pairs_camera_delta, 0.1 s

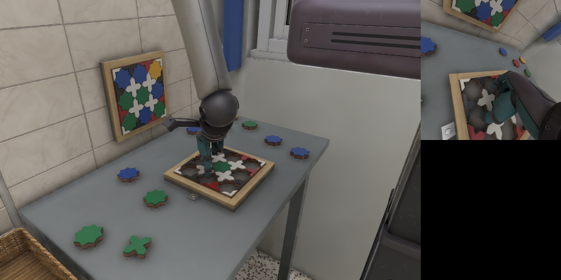R -14 69 756, 1 89 46, -17 -45 88, 42, tips 15 7 124, 15 86 125, 6 43 74, -10 41 64, -22 39 59. Base. Camera 449, -1 -89 -47

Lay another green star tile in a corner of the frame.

position x=-16 y=-17 z=-24 rotation rx=+0.0 ry=-2.6 rz=-1.5 grip=-1 thumb thumb_x=+0 thumb_y=+0 thumb_z=+0 index index_x=+0 index_y=+0 index_z=+0 middle middle_x=+0 middle_y=+0 middle_z=+0 ring ring_x=+0 ring_y=+0 ring_z=+1 little little_x=+1 little_y=+0 little_z=+1
